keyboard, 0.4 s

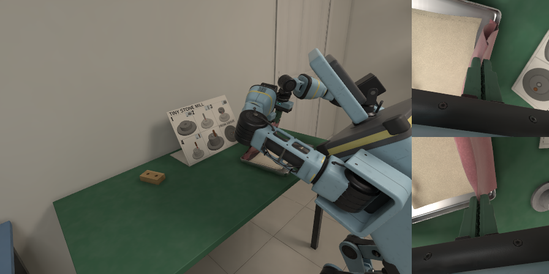R 341 440 1162, -17 97 16, -72 -23 65, 2. L 212 440 1020, -17 97 15, -71 -23 66, 2. Base. Camera 1395, -4 40 92, 100 9 0

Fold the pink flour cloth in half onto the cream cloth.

R> d40 f45 s36 i3 j3 L> d40 f45 s36 i3 j3
